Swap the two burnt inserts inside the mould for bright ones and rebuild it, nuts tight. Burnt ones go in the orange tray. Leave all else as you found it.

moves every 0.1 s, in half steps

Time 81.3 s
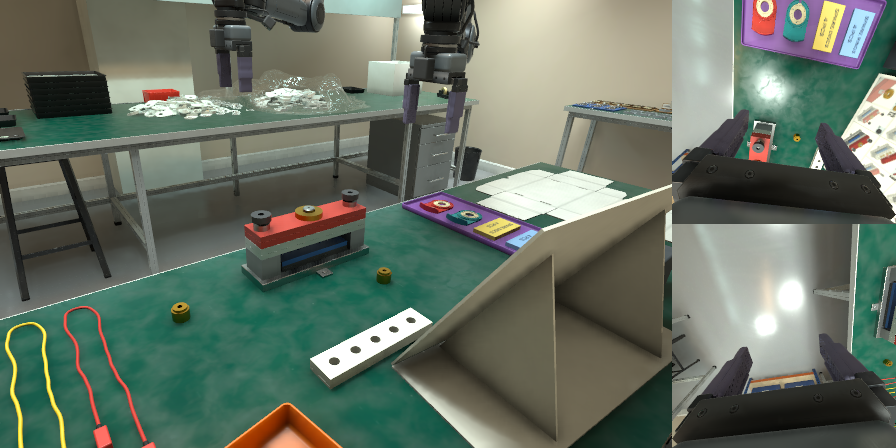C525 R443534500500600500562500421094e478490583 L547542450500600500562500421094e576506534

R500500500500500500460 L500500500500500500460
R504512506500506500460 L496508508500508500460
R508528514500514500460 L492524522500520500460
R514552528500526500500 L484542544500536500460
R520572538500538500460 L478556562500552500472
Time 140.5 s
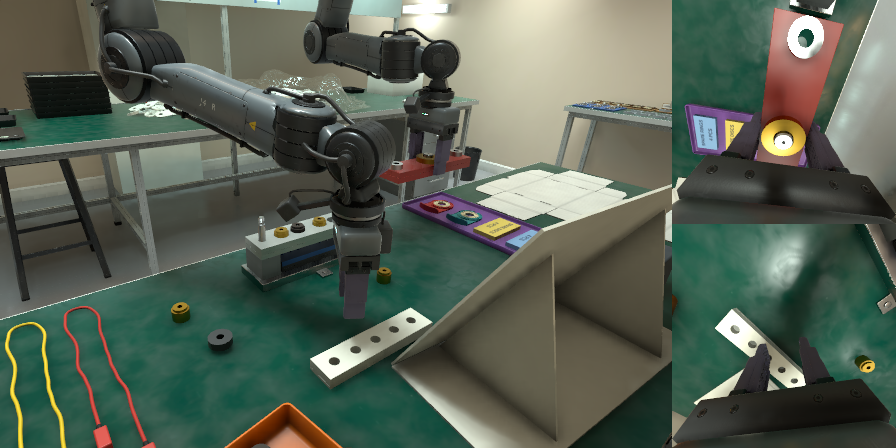C525 R511589373500600499485501599042e431516411 L551567462500600500438499579058e495507528

R540502594502460500500
R542500592502462500500
R540500592500462500500
R540498590500460498500
R536500576502466500500
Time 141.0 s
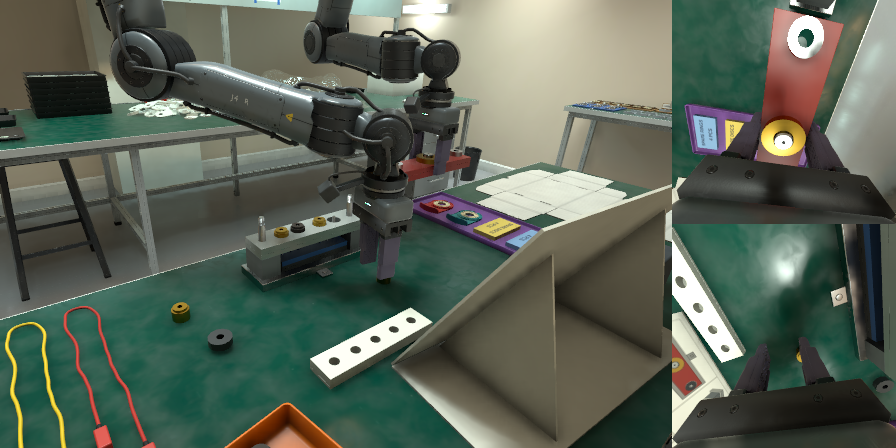C525 R522590398500600499449501586042e435515414 L551567462500600500438499579058e495507528

R526506556502474500500
R516506532500484500500 L502494500
R504502514500492500500
R502500502
hold
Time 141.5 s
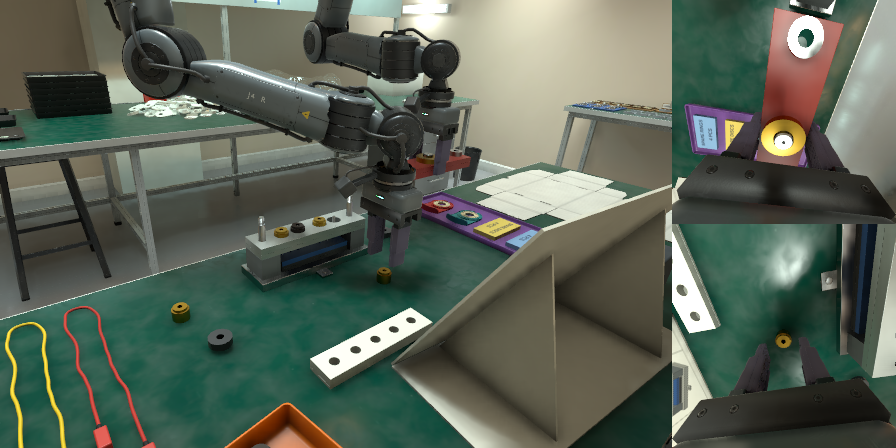C525 R525591407500600500438500578042e438514415 L551567462500600500438499579058e495507528

hold
R502516500e502500508
R502532500e508498508
R500536500e510496500
R502532498
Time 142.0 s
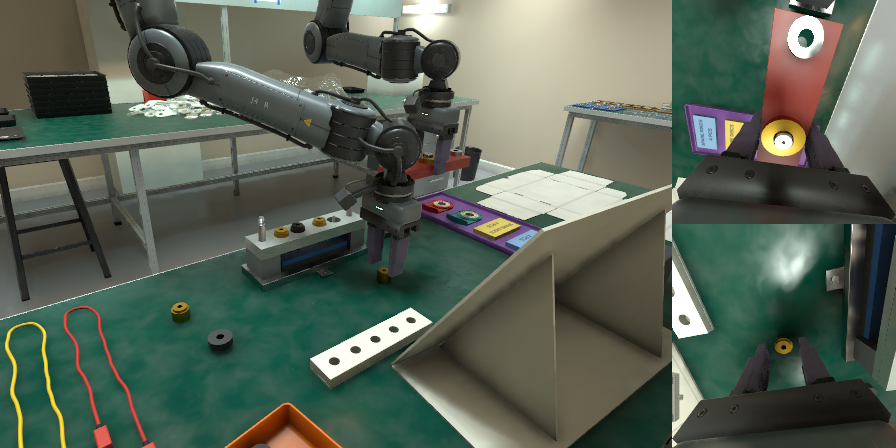C525 R526596407500600500438500578042e440514415 L551567462500600500438499579058e495507528

R502520498
R502506500
hold
hold
R500500500500502500460
R500500500500502500460
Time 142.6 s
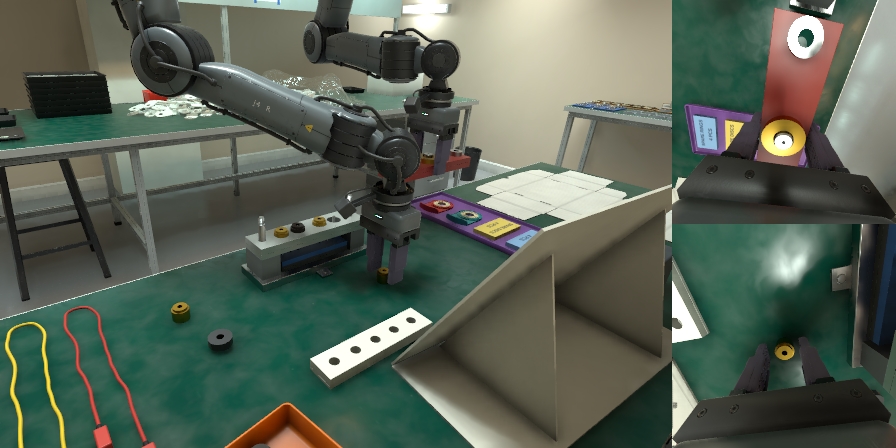C525 R526599406500600500438500579042e441513415 L551567462500600500438499579058e495507528

R502500500500500500460
hold
R502500500500500500466
hold
hold
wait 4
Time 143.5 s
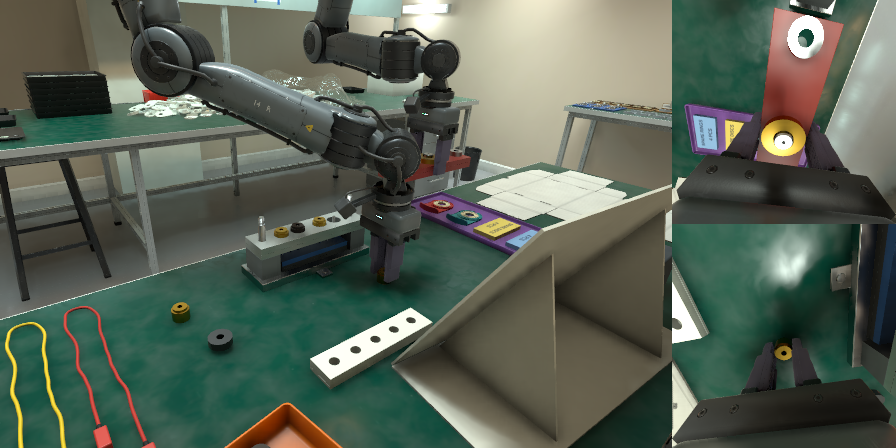C525 R526599406500600500439500579024e441513415 L551567462500600500438499579058e495507528

R500478500
R500452502
R494426506
R486408516
R474404528
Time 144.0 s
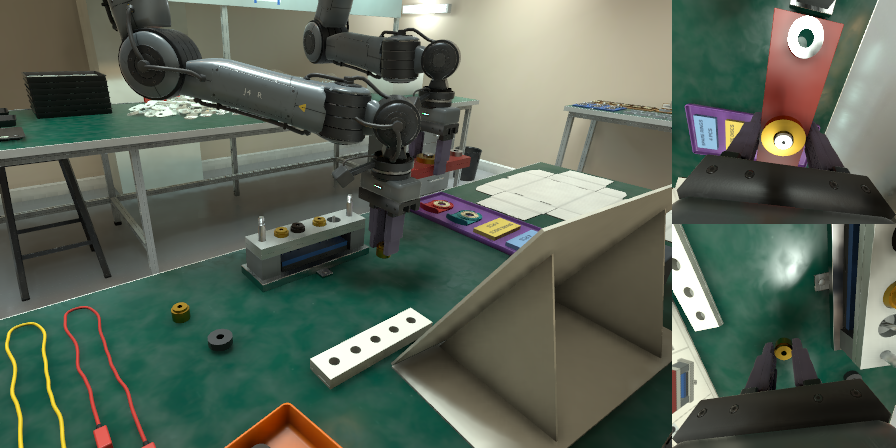C525 R524584408500600500439500579024e435515416 L551567462500600500438499579058e495507528

R462410538
R450424548
R444442558
R438470564
R436494566
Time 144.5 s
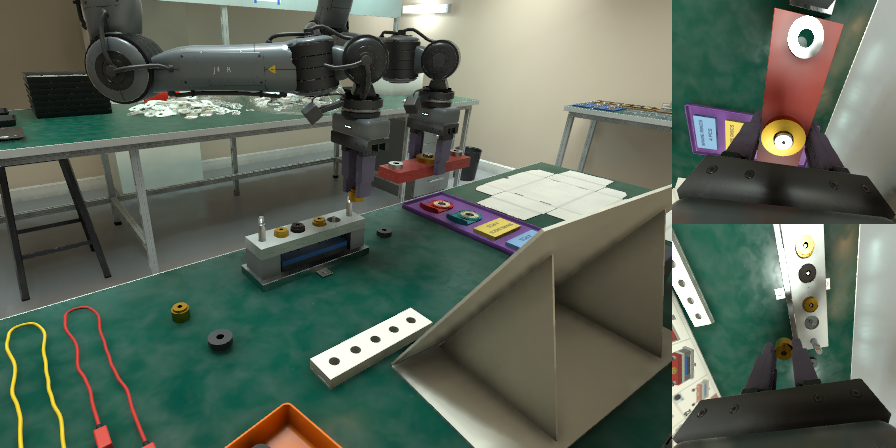C525 R510566422500600500439500579024e420517419 L551567462500600500438499579058e495507528

R450518550
R472538530
R488548514
R498546504
R500528500
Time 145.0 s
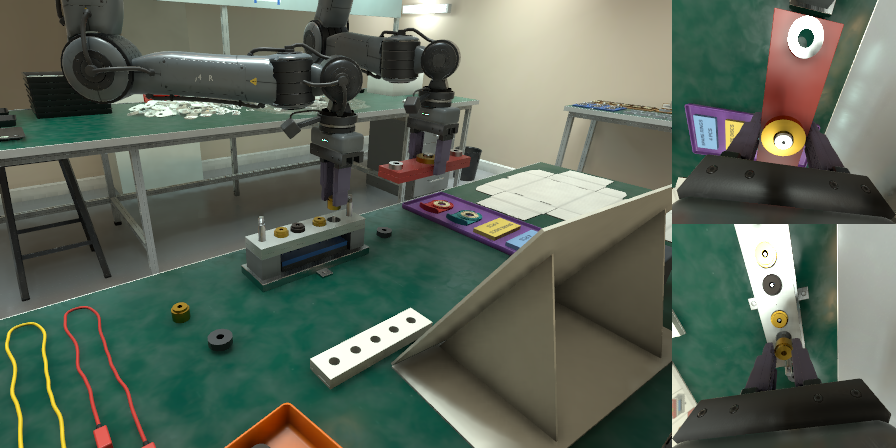C525 R502575430499600500439500579024e413517419 L551567462500600500438499579058e495507528

R502508500500500498500
hold
hold
R502508500
R500518498
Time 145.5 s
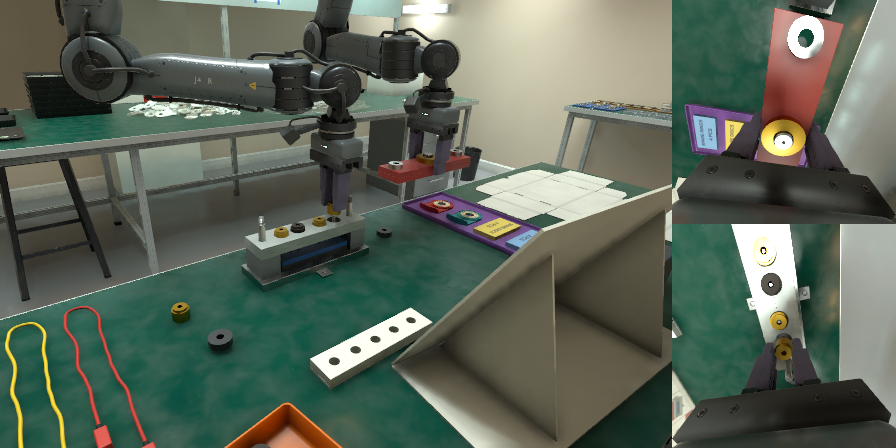C525 R503577430500600500439500579024e413517418 L551567462500600500438499579058e495507528

R500520500
R500520500
R502520500
R502520500
hold
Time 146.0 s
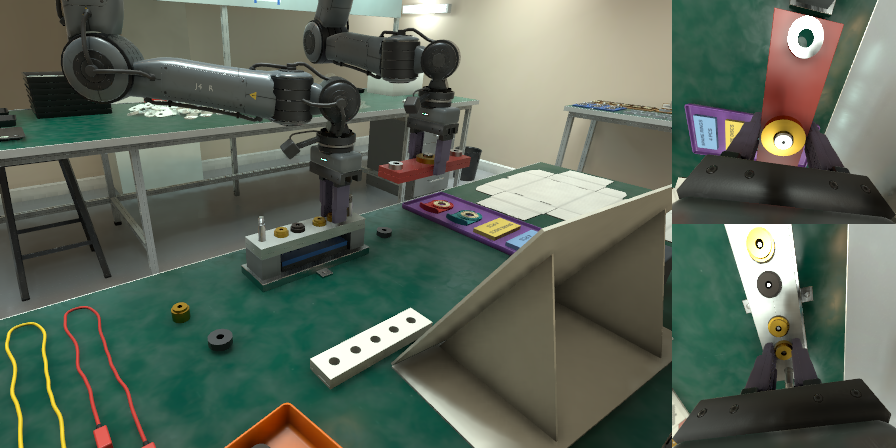C525 R502583430500600500439500579024e413517418 L551567462500600500438499579058e495507528

R502502500
hold
R500502500
R500502500500500500517
hold
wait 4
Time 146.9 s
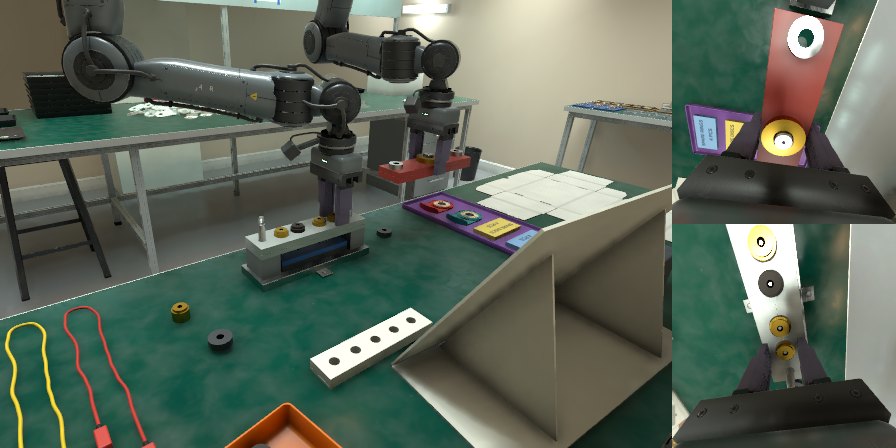C525 R503583429500600500439500579041e413517418 L551567462500600500438500579058e495507528

R500500502
R498486500
R494470496
R480470484
R464480470
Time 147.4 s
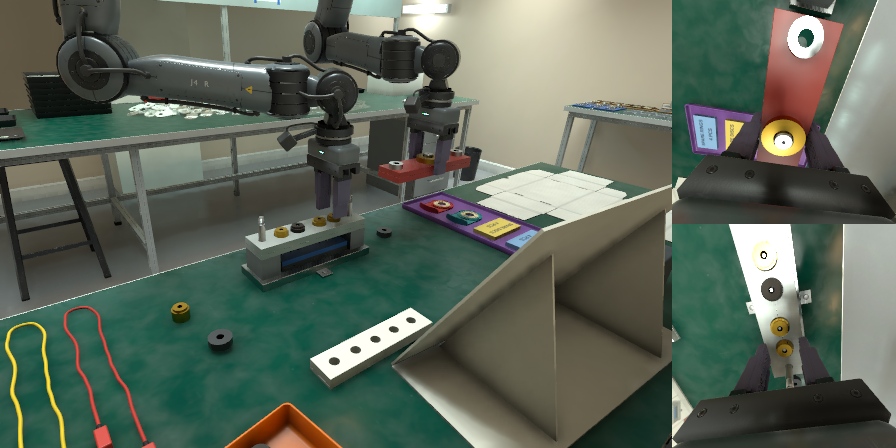C525 R500578428500600500439500579041e410517418 L552567462500600500438499579058e495507528

R446490456
R438498450
R450510458
R470520474
R488526488
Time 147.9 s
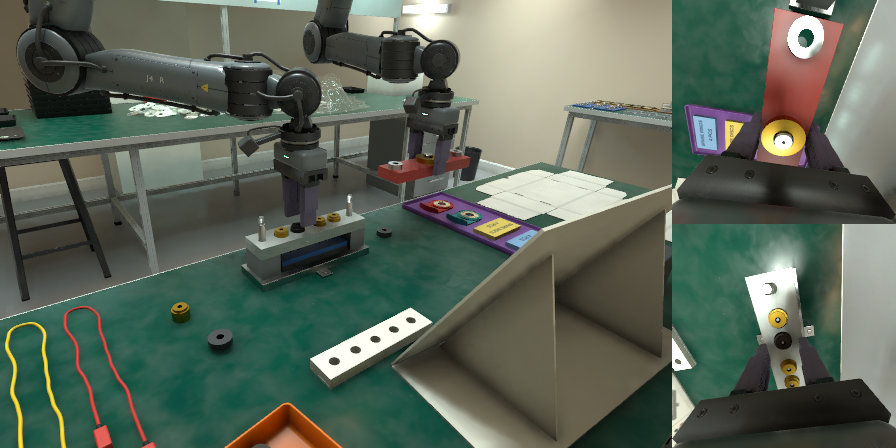C525 R487579418500600500439500579041e397515420 L551567462500600500438499579058e495507528

R496526496
R500516500
hold
hold
R502498500500500500460
R502498500500500500460
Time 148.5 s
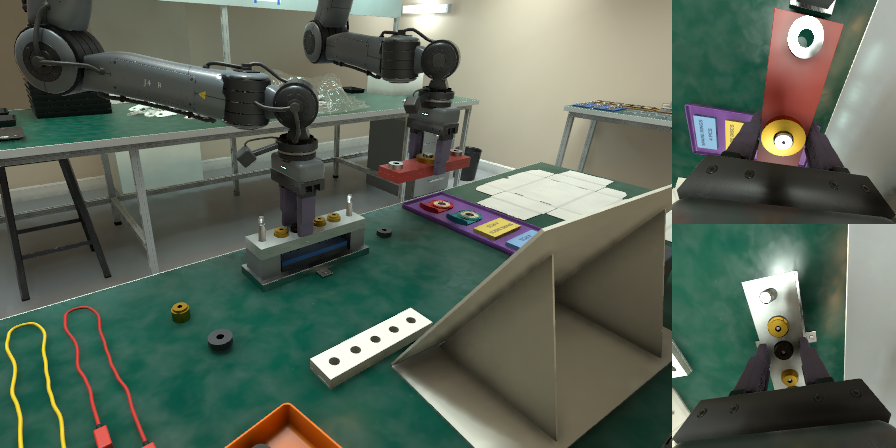C525 R486583417500600500439500579041e397515419 L551567462500600500438499579058e495507528

R502500500500500500460
hold
R502500500500500500462
hold
hold
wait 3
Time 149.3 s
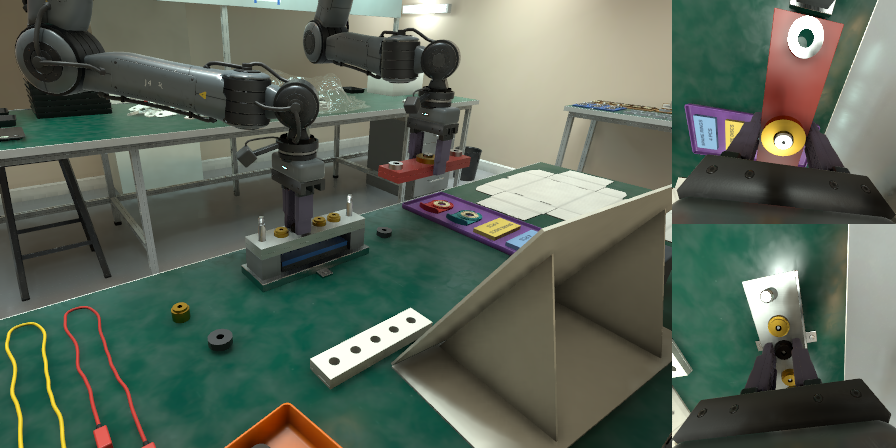C525 R486583417500600500439500579025e397515419 L551567462500600500438499579058e495507528

R500484500
R500466500
R500450500500508500500
R502440498500516500500
R502442490500520500500
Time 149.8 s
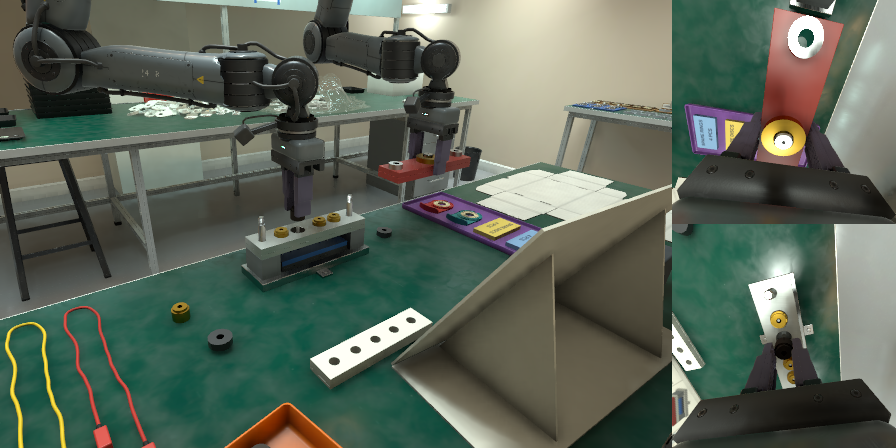C525 R486573417500600500443500582025e396515420 L551567462500600500438499579058e495507528

R502450476500524500500
R504470450500528500500
R508488426500530500500
R508500408500532500500
R510504400500534500500
